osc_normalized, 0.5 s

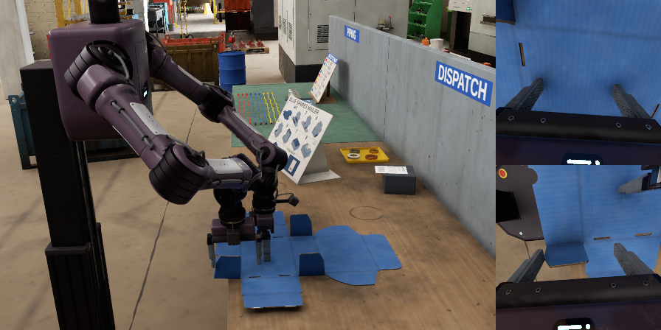R 344 -109 59, 3 7 -100, 100 0 3, 110. L 431 38 15, 1 0 -100, 0 -100 0, 109. Base. Camera 370 -1314 759, 1 94 -34, 100 -3 -4

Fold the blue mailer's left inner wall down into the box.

[0.304, -0.001, 0.227, -0.007, -0.092, -0.010, -1.00, 0.002, -0.001, -0.001, 0.000, 0.000, 0.000, -1.00, 0.000, 0.000, 0.000]
